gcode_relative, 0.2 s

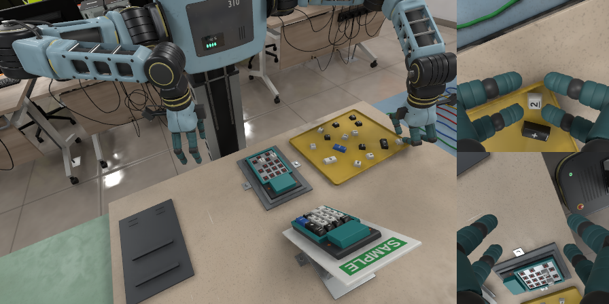R 369 -214 135, 0 0 -100, -90 43 0, 70, tips 19 -43 131, 19 43 131, -19 43 131, -19 -43 131. L 539 370 18, 5 16 -99, 93 -37 -1, 18, tips 19 17 109, 19 -17 109, -19 -17 110, -19 16 109. Base. Camera 817 -248 543, -67 18 -72, 39 91 -13

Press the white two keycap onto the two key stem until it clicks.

T2 G91 G1 X0.3 Y-0.2 Z-4.4 A-0.2 B0.0 C-0.2 S17.7
